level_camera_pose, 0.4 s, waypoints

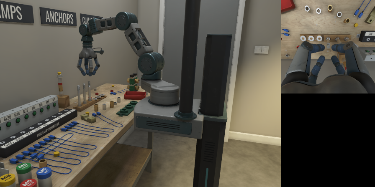R -325 243 1411, 0 100 0, -89 0 -46, 37, tips 0 -28 157, 28 0 157, 0 28 157, -28 0 157. Base. Camera 452, 0 26 97, 100 -1 0
R419561603500600500411500454037t500500500i500500500m500500500r500500500 B500500500

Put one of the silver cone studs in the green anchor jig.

R418586603500600500411500454037
